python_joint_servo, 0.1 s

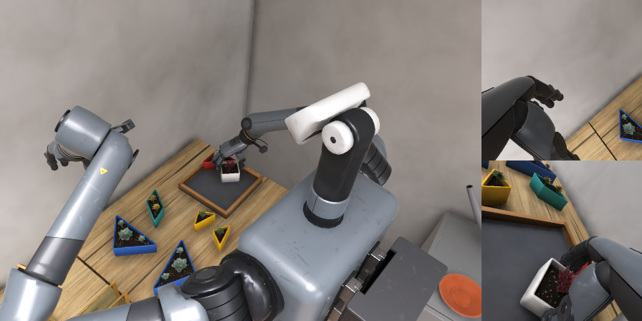R joints 43 67 -68 78 116 -34 -55, 577 -343 50, 0 0 -100, 62 79 0, 64, tips 17 7 124, 27 87 125, 6 87 124, -14 43 56. L joints 52 76 -25 133 70 -93 62, 520 198 469, -1 0 -100, -100 0 1, 96, tips 17 13 122, 29 -106 123, 6 -107 125, -18 -107 121. Torso joints 828. Base. Camera -105 417 1117, 45 -54 -71, -73 -68 6
right.servo_j([0.751, 1.170, -1.194, 1.367, 2.017, -0.599, -0.964])
right.gripper.move(0.064)
right.move_thumb(0.017, 0.007, 0.124)
right.move_index(0.027, 0.087, 0.125)
right.move_middle(0.006, 0.087, 0.124)
right.move_ring(-0.014, 0.043, 0.056)
left.servo_j([0.900, 1.318, -0.444, 2.317, 1.218, -1.629, 1.078])
left.gripper.move(0.096)
left.move_thumb(0.017, 0.013, 0.122)
left.move_index(0.029, -0.106, 0.123)
left.move_middle(0.006, -0.107, 0.125)
left.move_ring(-0.018, -0.107, 0.121)
torso.move(0.828)
base.move(0.000, 0.000, 0.000)

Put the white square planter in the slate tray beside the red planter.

right.servo_j([0.754, 1.173, -1.194, 1.369, 2.015, -0.599, -0.959])
right.gripper.move(0.062)
right.move_thumb(0.017, 0.006, 0.124)
right.move_index(0.027, 0.088, 0.125)
right.move_middle(0.006, 0.088, 0.124)
right.move_ring(-0.013, 0.043, 0.056)
